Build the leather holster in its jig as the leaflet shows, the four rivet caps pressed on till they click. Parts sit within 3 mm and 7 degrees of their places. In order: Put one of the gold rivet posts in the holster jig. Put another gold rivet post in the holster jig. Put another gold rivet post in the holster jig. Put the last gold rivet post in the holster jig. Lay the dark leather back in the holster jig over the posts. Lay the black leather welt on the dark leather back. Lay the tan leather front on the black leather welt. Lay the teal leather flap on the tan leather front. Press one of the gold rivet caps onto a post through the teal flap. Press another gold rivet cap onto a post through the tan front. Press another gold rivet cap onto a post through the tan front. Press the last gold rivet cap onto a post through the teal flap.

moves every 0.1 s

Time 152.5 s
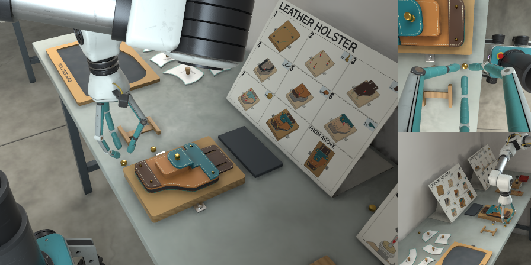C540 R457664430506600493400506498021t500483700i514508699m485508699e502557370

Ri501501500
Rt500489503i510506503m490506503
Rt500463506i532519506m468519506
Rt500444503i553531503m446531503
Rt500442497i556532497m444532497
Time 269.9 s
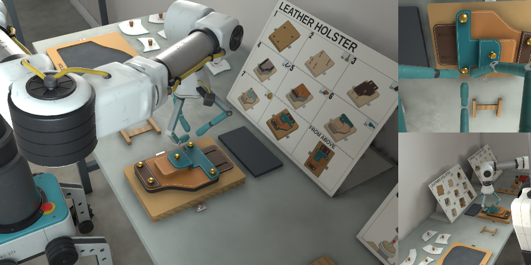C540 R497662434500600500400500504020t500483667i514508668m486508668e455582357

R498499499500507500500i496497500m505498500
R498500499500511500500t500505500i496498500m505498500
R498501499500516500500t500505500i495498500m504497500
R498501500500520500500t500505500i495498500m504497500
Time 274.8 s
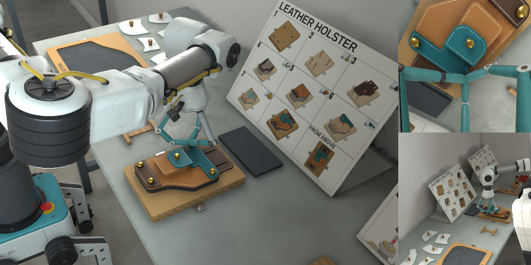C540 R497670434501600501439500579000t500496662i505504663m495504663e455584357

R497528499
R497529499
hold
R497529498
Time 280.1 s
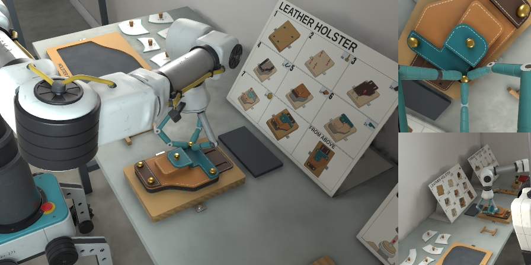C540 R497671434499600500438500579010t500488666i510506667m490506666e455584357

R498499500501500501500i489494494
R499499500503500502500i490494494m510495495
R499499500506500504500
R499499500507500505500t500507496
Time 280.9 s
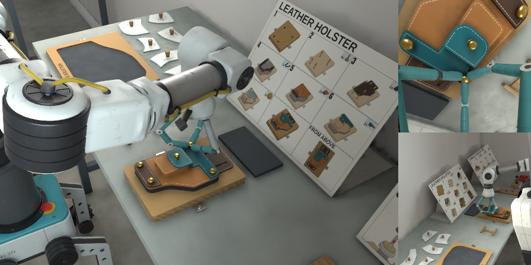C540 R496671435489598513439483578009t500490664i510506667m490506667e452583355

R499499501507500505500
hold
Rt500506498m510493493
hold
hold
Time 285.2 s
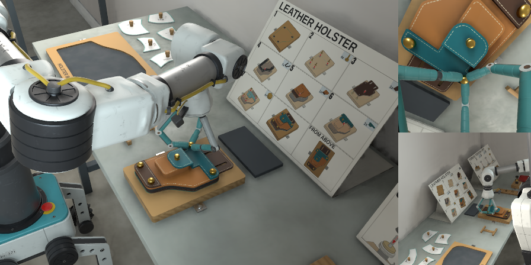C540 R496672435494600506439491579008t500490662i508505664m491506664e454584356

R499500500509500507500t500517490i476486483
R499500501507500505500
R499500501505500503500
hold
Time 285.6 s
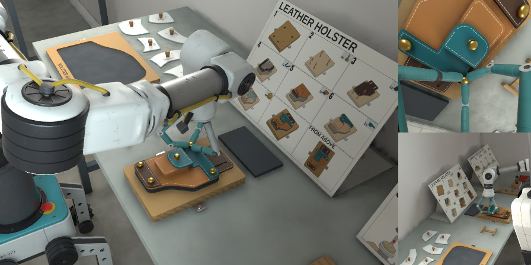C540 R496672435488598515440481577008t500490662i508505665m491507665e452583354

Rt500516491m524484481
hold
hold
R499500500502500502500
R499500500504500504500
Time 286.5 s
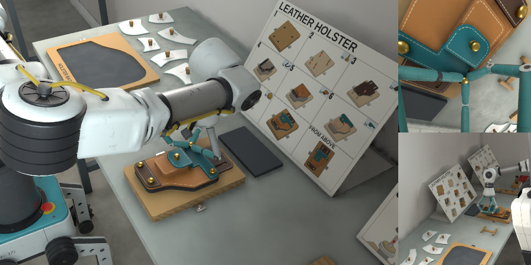C540 R495672436481595523441470575007t500491661i508506665m491507665e451583354

R499500500505500503500i475486481m525483480
R499500501503500502500
hold
hold
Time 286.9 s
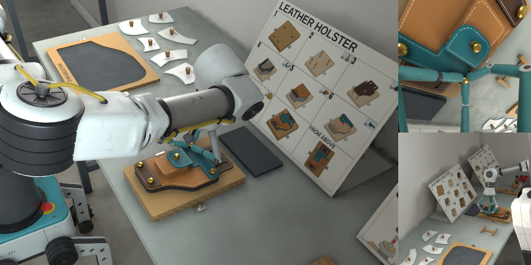C540 R495672436479594527442465574007t500491661i508506665m491507665e450583353

Rt500513495m525483478
hold
R499500501501500501500
R499500500504500503500
R499500500506500505500i475487480m526483478
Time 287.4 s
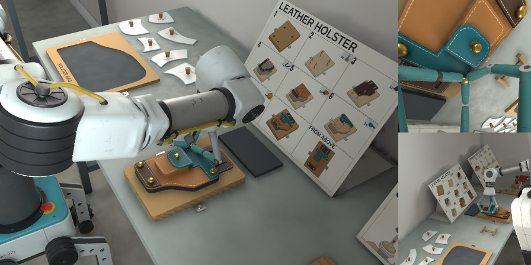C540 R495671436477593530443463573007t500491661i508506665m491507665e450583353

R499500500507500506500
R499500501506500505500t500512496i474487479
hold
Rt500511498m526483477
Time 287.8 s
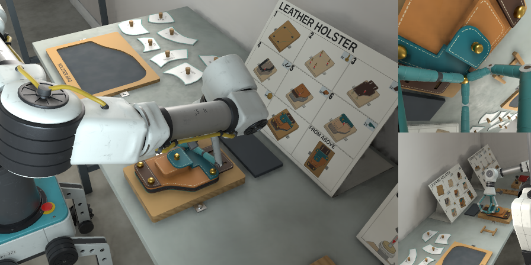C540 R495671437473590535445456571007t500492660i508506665m491507666e450583353

hold
hold
R499499501499500499500t500505499i486492490m515490489
R499498501497500498500t500500499i499500500m501500500
R499497501496500496500t500499500i500501500m500500501
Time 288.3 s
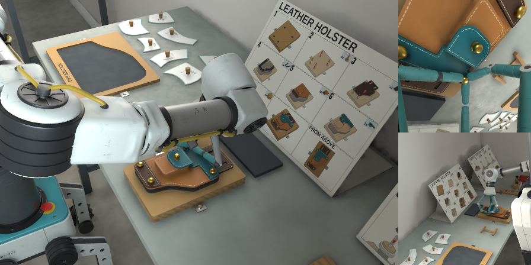C540 R495671436474591533444458572009t500491661i509507666m491507667e450583353

R499496501495500496500t500499500i500500499m499500500
R499494501495500496500t500498500i500500499m499500499
R499493501495500496500i500500499m499500499
R498491501495500496500
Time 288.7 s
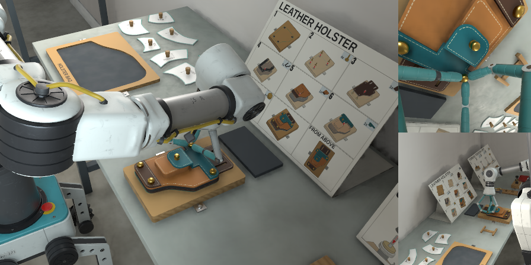C540 R495670436478594528443465574012t500488661i510508666m489508667e450583353

R498491500495500496500
R500487499496500497500t500498503i504501501m497501501
R502482497497499498500t500497505
R504471495497496497500t500496505i504501501
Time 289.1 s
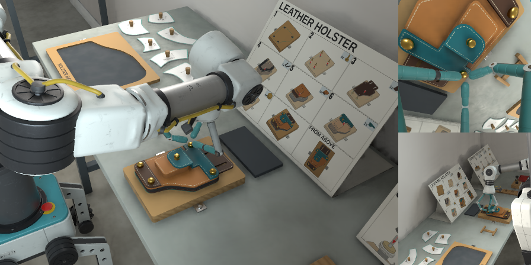C540 R496667435482596523441471575017t500486664i513508667m487509667e450582353

R505460492496493495500t500495503i504502501m496501500
R506450491494489492500t500490502i508504501m492504500
R506445489492485490500t500486503i512507502m488506502
R503444489490484489500t500483518i515508517m485508517
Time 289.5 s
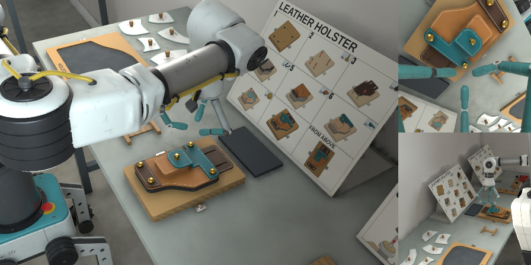C540 R498652432488598516431480570037t500475668i521513668m479513668e450579352

R498447489490483489500t500483532i516509532m485509532
R489459491491486491500t500485526i514508526m486508526
R482473493492488493500t500489512i511506513m489506513
R479487495494491495500t500492502
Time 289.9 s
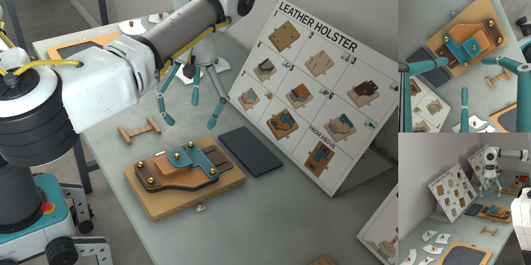C540 R497637428497600504418496558081t500454699i541524699m459524699e449577352

R481494498495494497500m496502501
R487498499
Rt500499500
hold
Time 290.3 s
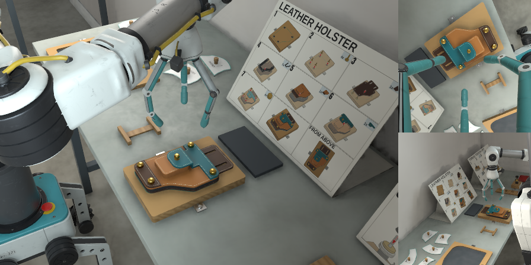C540 R493636427500600500415500553089t500449699i544525699m455526700e448576351

hold
hold
R499498501
hold
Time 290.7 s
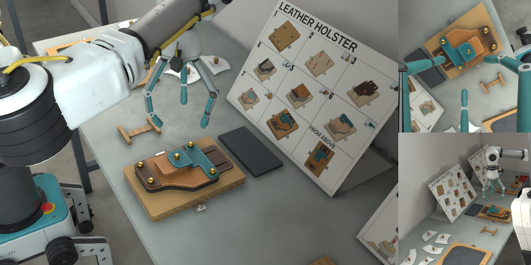C540 R492637426500600500415500553090t500449699i544525699m455526700e448576351

hold
hold
hold
hold
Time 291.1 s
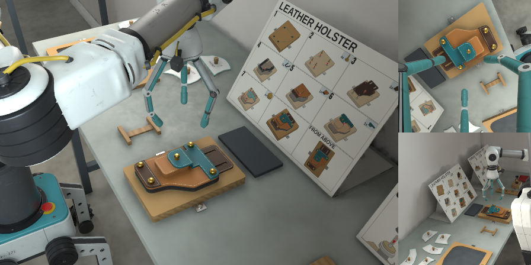C540 R493636426500600500415500553090t500449699i544525699m455526700e448576351

done
